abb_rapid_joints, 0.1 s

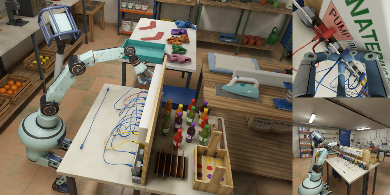R joints -30 16 57 -28 65 97, 637 210 229, 60 -6 -80, 33 -89 31, 14, tips 0 -16 132, 12 7 131, -13 8 132. Torso joints 30. Base. Camera 792 -1214 1165, -9 79 -60, 98 17 8
MoveAbsJ [-29.6,15.6,56.7,-28.3,65.1,96.7], vmax, fine, tool0;
g_MoveTo 13.7;
Set_thumb [0.0,-16.1,132.3];
Set_index [12.0,6.5,131.0];
Set_middle [-12.6,7.7,131.6];
Set_torso [29.6];
Set_base [0.0,0.0,0.0];

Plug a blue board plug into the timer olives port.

MoveAbsJ [-29.6,15.7,56.5,-28.3,65.2,96.6], vmax, fine, tool0;
g_MoveTo 22.3;
Set_thumb [0.0,-18.1,132.3];
Set_index [17.8,10.1,133.2];
Set_middle [-15.6,8.7,132.6];
